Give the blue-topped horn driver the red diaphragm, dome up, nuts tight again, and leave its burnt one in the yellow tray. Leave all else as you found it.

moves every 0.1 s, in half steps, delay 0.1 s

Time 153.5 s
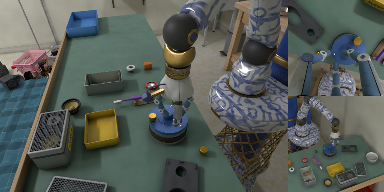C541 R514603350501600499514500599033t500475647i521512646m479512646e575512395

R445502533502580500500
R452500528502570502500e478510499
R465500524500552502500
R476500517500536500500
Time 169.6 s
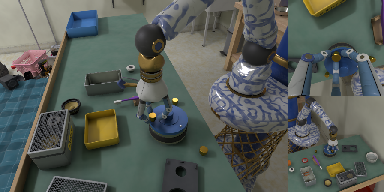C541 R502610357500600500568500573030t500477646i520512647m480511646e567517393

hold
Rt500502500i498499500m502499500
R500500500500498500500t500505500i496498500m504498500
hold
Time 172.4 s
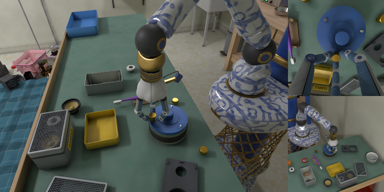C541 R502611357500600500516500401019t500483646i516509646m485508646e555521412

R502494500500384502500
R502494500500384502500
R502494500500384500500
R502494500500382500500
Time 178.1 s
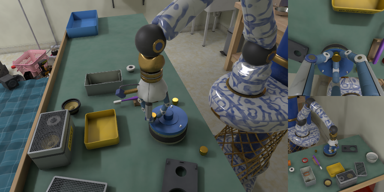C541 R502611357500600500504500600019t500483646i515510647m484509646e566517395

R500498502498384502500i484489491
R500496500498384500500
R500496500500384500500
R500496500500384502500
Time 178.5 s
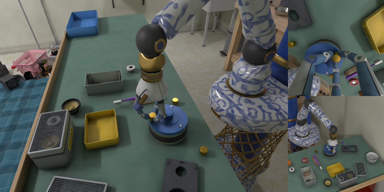C541 R502611357500600500427500568019t500483646i515510647m484508646e563517399

R500496500498384502500
R500496500500384500500
R498496500500384500500
R500496500498384502500
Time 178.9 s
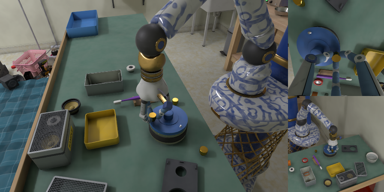C541 R502611357500600500401500488019t500483646i515510647m484508646e561518403

R500494500498384502500e487506526
R500494500500384502500
R500494500500384502500
R500494498500384502500
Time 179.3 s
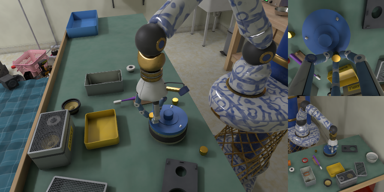C541 R502610357500600500444500417019t500483646i515509647m484508646e558519408

R500494498500384500500t500513494i485489491m517494492
R500494500498384500500
R502494500498384502500
R502494500498382502500e482514530
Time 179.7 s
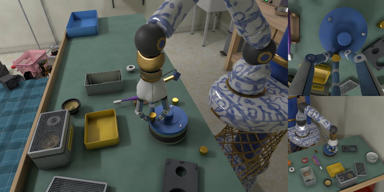C541 R502610357500600500527500404019t500483646i516509647m485509646e555521412

R502494500500384502500
R502494500500384502500
R502492500500384502500
R502492500498384500500
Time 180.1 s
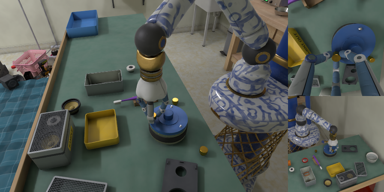C541 R502610357500600500591500458019t500483646i516509647m485509646e550525418

R502492500498392502500
R502492500500432502500e485514520
R502492502500474500500i483489490m516492491e493506509
Re499500504
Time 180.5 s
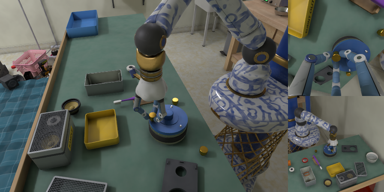C541 R502610357500600500598500519019t500483647i516509647m486509646e547528421

hold
R502494502t500510496i487492493m512494494
R502496502500504500500t500503499i496497498m504498498
R502498502500506500500t500499500i501500500m499500500
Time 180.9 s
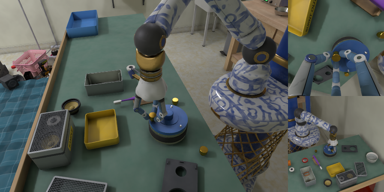C541 R502610357500600500598500519020t500482647i516509647m485509647e547528422

R502498500500512500500i501501500m499501500
R502496500500526500500t500499500i502501500m499501500
R502496500500558500500t500498500i502502500m499501500
R500498500502590498500t500496499i504503499m496502499
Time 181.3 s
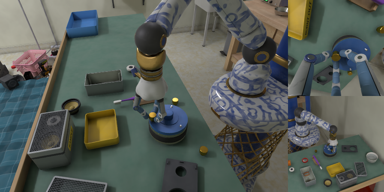C541 R502610357500600500600500496025t500480647i518510647m483510647e549526420

R500500500500604498500t500496499i503502500
R500500500500606498500i502501500m497501500
R500500500500608498500t500499500
R500500500502608498500e515488478
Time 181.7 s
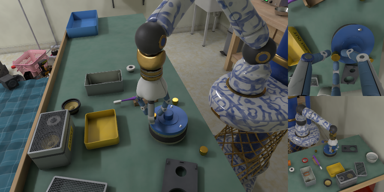C541 R502610357500600500567499426032t500476646i521512647m480512647e553522414

R500498500502608498500
R500498500500608498500i499500500
R500500500500608500500
R500500500502608498500
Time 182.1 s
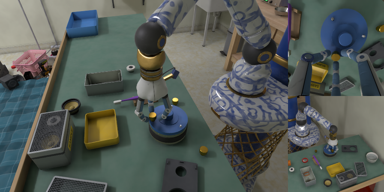C541 R502610357500600500493500400031t500476646i520512647m479512647e557520410

R500500500500608498500
R500500500500606498500
R500498500500608498500
R500498500500608498500e510496487
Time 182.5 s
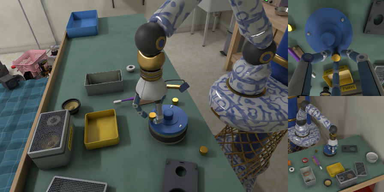C541 R502610357500600500424500436031t500476646i520512647m479512647e560518405

R500500500502608500500
R500500500502608500500
R500500498500606498500
R500502500500608498500
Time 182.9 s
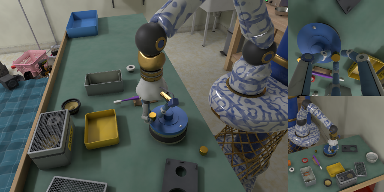C541 R502610357500600500400500510031t500476646i520512647m479512647e562517402

R500502502500608500500
R502502500500600500500
R500500500500564500500
hold
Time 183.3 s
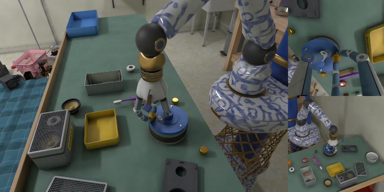C541 R502610357500600500428500570031t500476646i520512647m479512647e564517398

hold
R502500502500500500500
hold
R500500500t500503500i497498500m503498500
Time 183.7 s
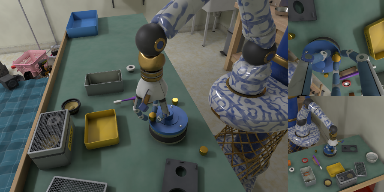C541 R502610357500600500429500571031t500476646i520512647m479512647e564517398

R500498500500498500500t500505500i495497500m505497500
Ri495497500
R500500500500498500500t500505500i495497500m505497500
R500500500500496500500t500505500i499499499m505497500
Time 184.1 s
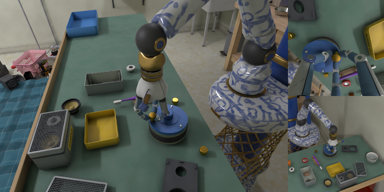C541 R502610357500600500429500570022t500481647i517509648m483509647e564517398

R500500500500496500500t500501500i497498499m503499499
R500500500500488500500t500505497i490494495m509495495
R500500500500450500500t500510494i484491491m514492491
R500500500500412500500t500509496i486492493m513493493e488504519
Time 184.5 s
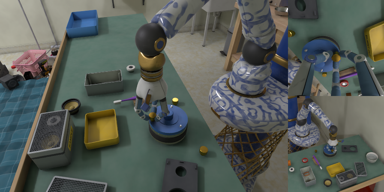C541 R502610357500600500418500557020t500482646i515509647m484508647e564517399

R500498500500394502500t500509496i486492493m513494493
R500498500500390502500t500510496i485491492m515493492
R500498500500390502500t500511495i484490491m517492491
R500498500500390500500t500512494i483490490m518492490
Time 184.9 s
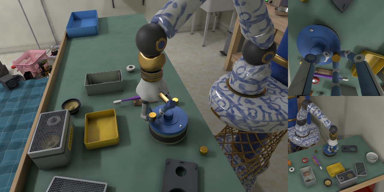C541 R502610357500600500402500481019t500483646i515509647m484508647e561518403

R500496500500390500500
R500496500498390500500i483490490
R500496500498390502500
R500496500500390502500e485508524
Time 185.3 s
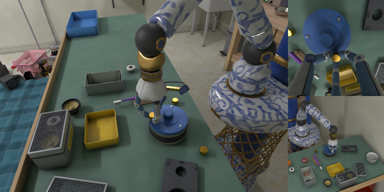C541 R502610357500600500447500415019t500483646i515509647m485508646e559519407

R500496500500390502500
R500496500500392502500
R500496500500392502500
R500494500500390500500
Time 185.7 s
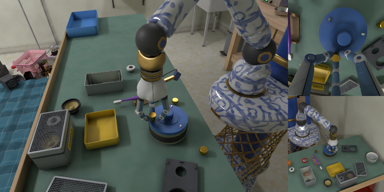C541 R502610357500600500525500403019t500483646i515509647m485509647e555521412

R500494500498390500500
R500494500498390502500
R502496500498392502500e480516528
R502500500500390502500
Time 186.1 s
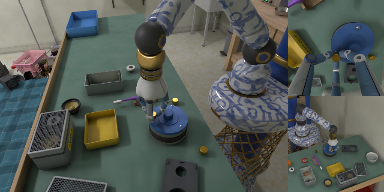C541 R502609357500600500588500452019t500483646i515508647m485509646e551524417

R500500502500390502500
R502498500500398502500
R500498500500436500500
hold
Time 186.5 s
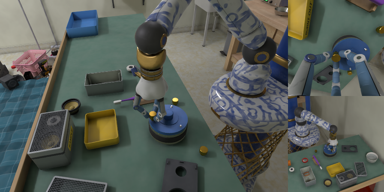C541 R502609357500600500598500518019t500483646i515508647m485509646e548527421

R500500500
hold
R498500502500504500500i482491490m516491491
R483500510500524500500
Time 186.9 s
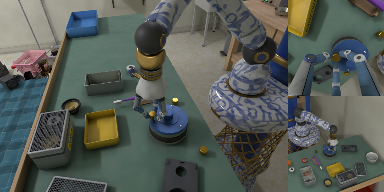C541 R502610357500600500598500518019t500483646i515508647m485509646e548528421

R465500520500548500500
R450500530500568500500
R441500535500584500500e488510496
R441504537500590500500
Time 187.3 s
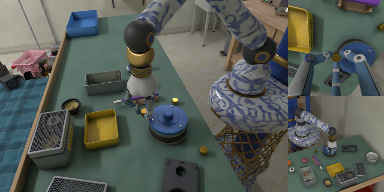C541 R492610363500600500596500471019t500483646i515509647m485509646e546529420

R445514533500592498500
R459528523500592500500
R472542517502590500500
R487550508502582500500
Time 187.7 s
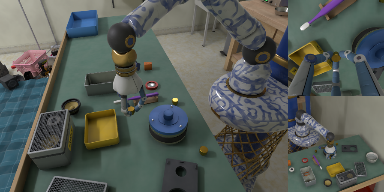C541 R483615368500600500556500417019t500483646i515509647m485509646e543531417

R496554501500572500500
R500544500500550500500
R502530500500526500500
R500522500500510500500
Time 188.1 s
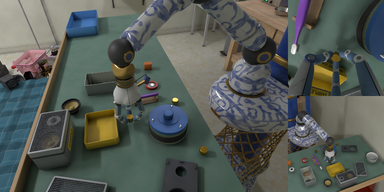C541 R482625368500600500521500402019t500483646i515509647m485509646e542533414

R500518500
R500510500
hold
hold
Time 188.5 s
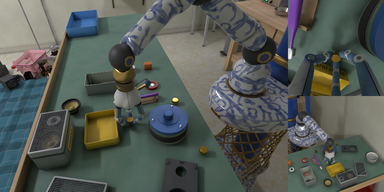C541 R482627368500600500520500402019t500483646i515509647m485509646e541534414

Rt500509496i487493493m513493493
R502502500500498500500t500503499i495497498m504498498
R502500500t500499500i501500500m499500500
R500494500t500499500i501501500m499500500
R500470502500494500500t500498500i502501500m499501500
R500442500500486500500t500498500m499501500
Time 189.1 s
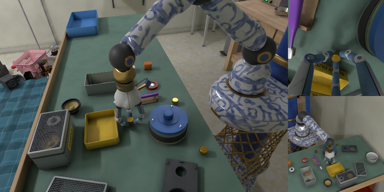C541 R482626368500600500521500402023t500481646i517510647m483510647e542533414

R504416501500478500500t500494500i506503500m495503500
R510406497500472500500t500491500i508505500m492504500e525476511
R537418491500468500500i507504500m493504500
R569442483500466500500
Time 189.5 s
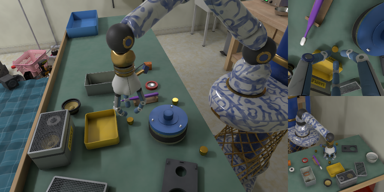C541 R484609368500600500538500407036t500474646i522513647m478513647e548527416

R590468475500468500500
R598488474500472500500
R594498476500474498500
R583500478500478498500
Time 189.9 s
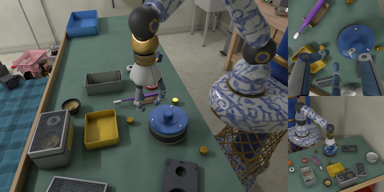C541 R503603363499600500558500418042t500471646i525515647m475514647e561517417

R563500484500484498500
R544500490500488498500
R523500493
hold
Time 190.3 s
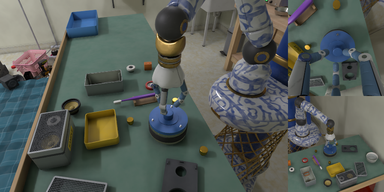C541 R515603360500600500567500426042t500471646i525515647m475514647e567514417

hold
hold
hold
hold
hold
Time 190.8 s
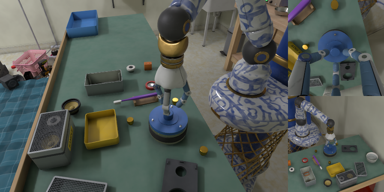C541 R516603360500600500567500425042t500471646i525515647m475514647e567514417

R500520500
R498540500
R498544500
R500538500
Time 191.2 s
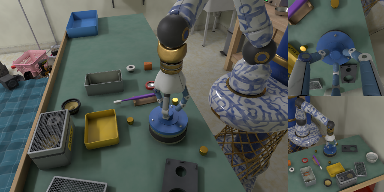C541 R515610360501600500567500426042t500471646i525515647m475514647e564515416

R500522500
hold
hold
hold
Rt500504501i495497500m505497500
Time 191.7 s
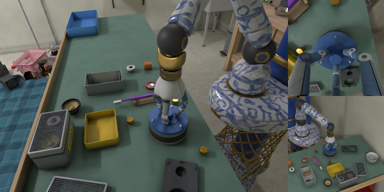C541 R515613360500600500567500425042t500471646i525515647m475514647e563516416

hold
Rt500504501i495497500m505497500
Rt500506500i495497500m505497500
Rt500506500i495497500m505497500
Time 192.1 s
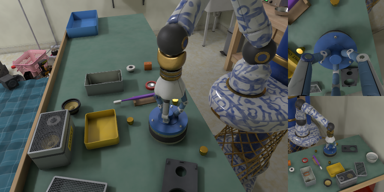C541 R515613360500600500567500425031t500476647i519512647m479512647e563516416

Rt500506499i495497499m501500499
Rt500505498i495497497m506497497
Rt500512494i486491492m516491492
Rt500515492i482489489m520488489
hold
R500496500m519489490
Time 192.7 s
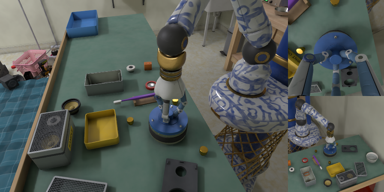C541 R515613360500600500567500425026t500479646i517510646m481511646e562516416

R500490500t500514494i483490491
R500480500
R500472500
R500460500t500515494i481490490m519488490
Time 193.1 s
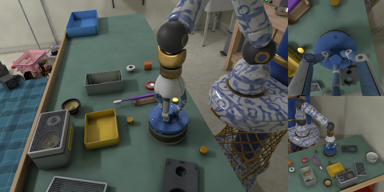C541 R515609360500600500567500426026t500479646i517510646m481511646e564515416

R498444498t500517492i479489488m521487488
R484440482t500519491i477487486m524485486
R463450459t500520490i476487485m525485485
R445468439
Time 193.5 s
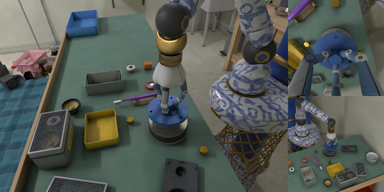C541 R512598356500600500567500425025t500480647i517510646m481511646e563516414

R439486428
R435496423
R433502423
R437514427
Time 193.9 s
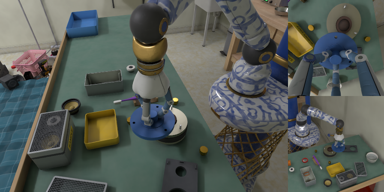C541 R498596339501600500567500425025t500480646i517510646m481511646e548528402

R444534432
R458558450e460564452
R477582473e470546482
R493590491
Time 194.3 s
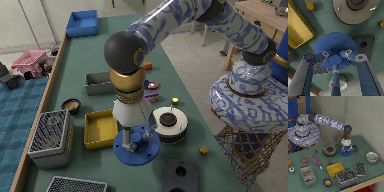C541 R489608328501600500567500425025t500480646i517510646m481511646e539541391

R500584500
R500564502
R500540502
R502526500
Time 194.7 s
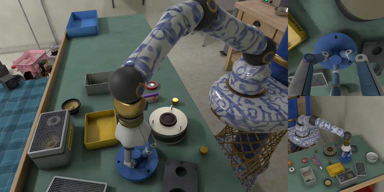C541 R489623328500600500567500426025t500480646i517510646m481511646e537545392

R502518500500500500500
R502512500
R500506500
hold
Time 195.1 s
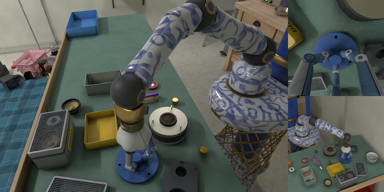C541 R489625328500600500567500426025t500480646i517510646m481511646e536546392

hold
hold
R500498500500500500500
hold
hold
hold
R500498500
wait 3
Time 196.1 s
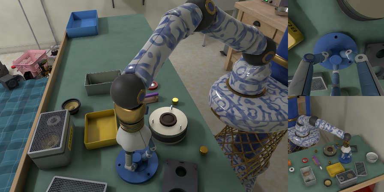C541 R489625328500600500567500426025t500480646i517510646m481511646e536546392

R502502502t500514494i483491491m518489491
R502506502500498500500t500504499i495497498m506497498
R502504502t500499500i501500500m499500500
R500498500t500498500i501500500m499501500
R500472500500502498500t500498500i502501500m499501500
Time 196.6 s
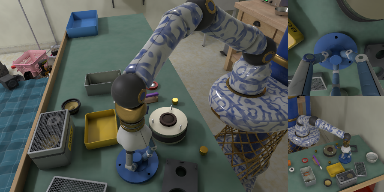C541 R489625328500600500567500426029t500478647i518511647m479512647e536545392

R502442502t500498500m499501500
R512420514500500500500t500494500i506503500m496503500
R524418529t500489500i511506500m491505500
R544440552t500485500i515508500m487507500
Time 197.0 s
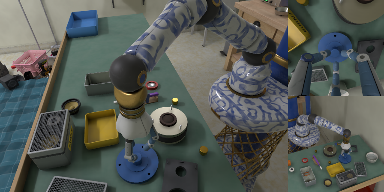C541 R491611331500600500567500426040t500472647i523514647m475515647e541538395

R561472570t500487500
R568492579
R570496582
R565498577i502501500
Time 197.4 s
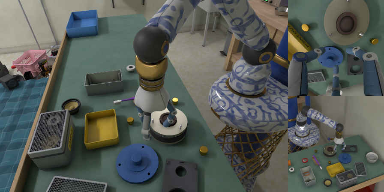C541 R505607347499600499567500426065t500459647i534520647m465520647e553523409

R558500568
R544500550e546472532
R532500536
R516500520
